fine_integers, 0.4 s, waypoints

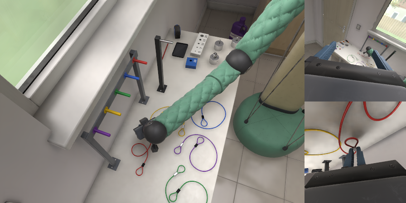R 691 -722 50, -30 -53 -80, 84 -55 5, 10. L 705 26 484, 55 -83 -7, -82 -55 13, 110. Camera 993 -439 935, -43 -29 -86, -43 90 -9
69131,-72242,5004,23761,12574,-7599,1024,70537,2638,48433,17152,-7857,14875,11000

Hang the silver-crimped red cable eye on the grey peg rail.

63799,-70123,15595,22951,7263,-5664,1,70516,2672,48435,17142,-7854,14884,11000
